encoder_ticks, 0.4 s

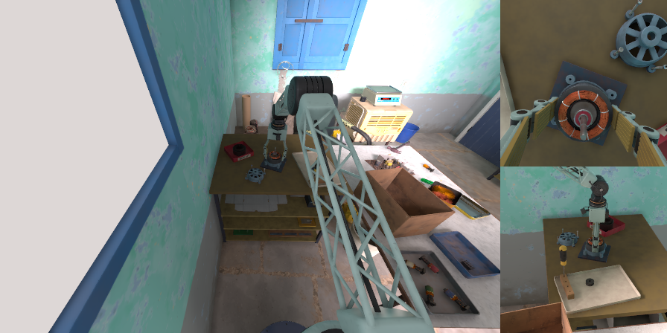R joints -3 68 57 0 55 13, 1059 49 64, 0 0 -100, 18 98 0, 103. Torso joints 199. Base. Camera 65 211 837, 75 1 -66, 1 -100 0
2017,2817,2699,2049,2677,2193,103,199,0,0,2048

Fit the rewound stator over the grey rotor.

2017,2816,2700,2049,2676,2193,131,199,0,0,2048
